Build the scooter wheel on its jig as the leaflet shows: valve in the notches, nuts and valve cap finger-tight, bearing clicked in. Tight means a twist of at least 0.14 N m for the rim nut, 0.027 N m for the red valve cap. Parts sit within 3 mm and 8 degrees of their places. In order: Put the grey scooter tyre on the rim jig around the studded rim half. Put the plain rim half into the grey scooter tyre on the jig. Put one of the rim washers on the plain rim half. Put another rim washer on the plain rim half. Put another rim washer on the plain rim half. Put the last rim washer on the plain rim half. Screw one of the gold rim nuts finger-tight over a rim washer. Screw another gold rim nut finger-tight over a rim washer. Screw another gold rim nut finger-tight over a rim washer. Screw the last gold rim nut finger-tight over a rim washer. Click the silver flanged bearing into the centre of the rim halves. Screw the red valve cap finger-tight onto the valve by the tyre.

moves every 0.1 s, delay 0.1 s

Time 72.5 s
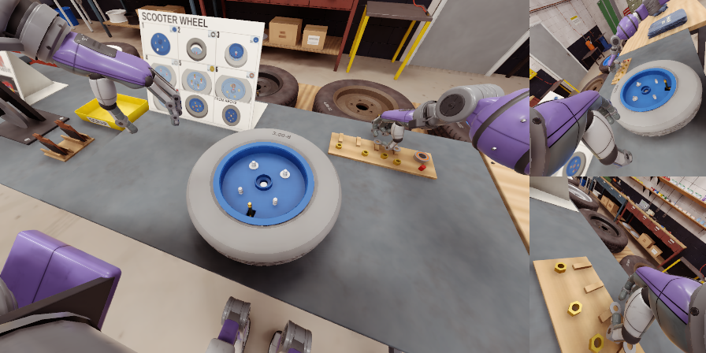C555 R592599354500600500481500598015t518526606i517568608m506543575r490540566e605536258 L448554320500600500407500464060t515491624i521415625m504416625r488415622e378530263 E519555

hold
hold
hold
Rt500505500i500495500
hold
Ri501495500
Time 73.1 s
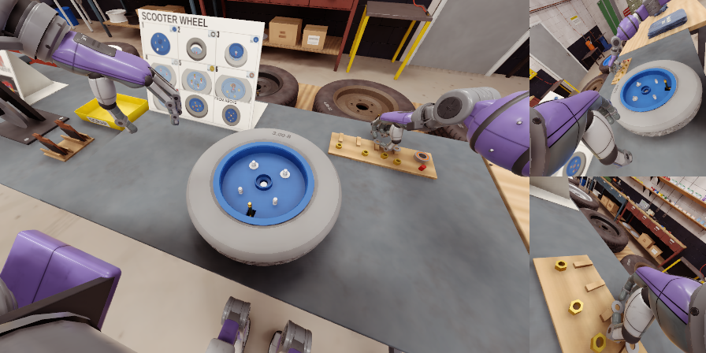C555 R592600354500600500481500598012t517528606i517566608m506543575r490540566e605536258 L448553321500600500407500464060t515491624i521415625m504416625r488415622e378530263 E519555

Ri501495500
Rt500497500i500499500
Rt500500499i500497499m500500498r500500499
Rt500502498i500498498m500500497r500500497
Rt500504498i501496498m500500497
Rt500504499m500500497r500500497
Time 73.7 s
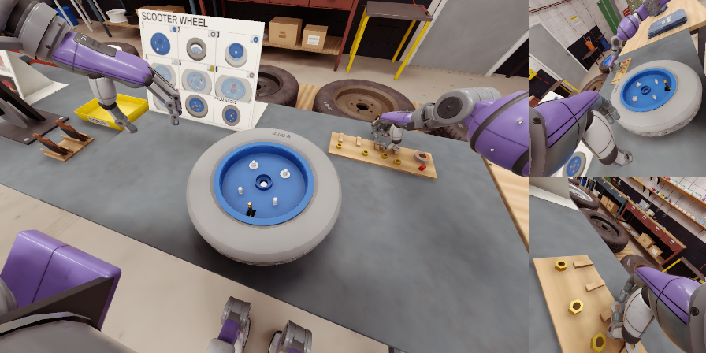C555 R592600354500600500481500598009t518529606i518562607m507543573r490540565e605536258 L448553321500600500407500464060t515491624i521415625m504416625r488415622e378530263 E519555

Rt500503499m500500497r500500497
R500497500m500500497
R500493500t500501499i500496499m500500497r500500497
R500483500i500497499r500501498
R499473500r500501499
